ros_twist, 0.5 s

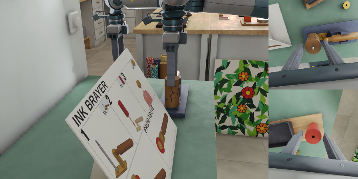R 802 -176 106, 0 0 -100, -7 -100 0, 66. L 564 59 127, 0 0 -100, -7 -100 0, 64. Base. Camera 524 951 481, 17 -90 -40, -98 -17 -4

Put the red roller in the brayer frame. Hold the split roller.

right_twist: {linear: {x: 0.001, y: 0.000, z: -0.011}, angular: {x: 0.00, y: 0.01, z: 0.00}}
right_gripper: {position: 0.063}
left_twist: {linear: {x: -0.001, y: -0.001, z: -0.012}, angular: {x: 0.00, y: 0.00, z: 0.00}}
left_gripper: {position: 0.064}
cmd_vel: {linear: {x: 0.000, y: 0.000}, angular: {z: 0.000}}
